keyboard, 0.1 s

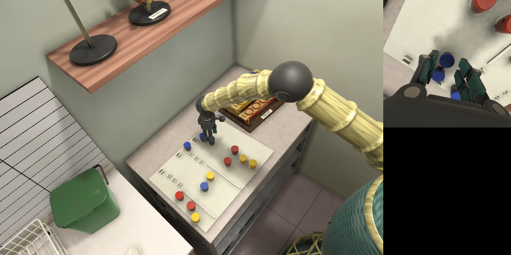R -69 1034 771, 0 100 0, -34 0 -94, 48. Base. Camera 1123, -13 77 62, 99 16 0

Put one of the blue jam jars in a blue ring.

> f5
